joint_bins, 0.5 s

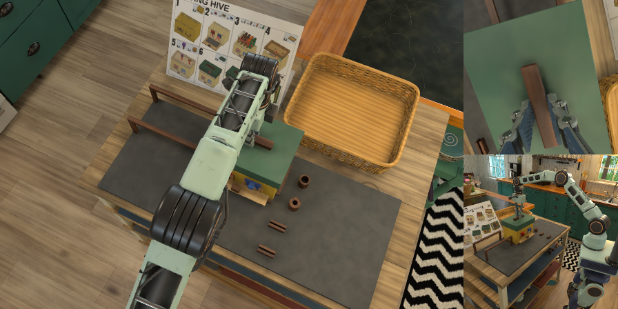R joints 18 46 10 61 -7 73 -84, 643 -143 215, 1 0 -100, 97 -26 1, 21. Torso joints 442. Base. Camera 160 -181 1131, 41 8 -91, 18 -98 0

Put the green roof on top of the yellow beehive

128 129 128 128 128 127 128 73 128 128 128 128
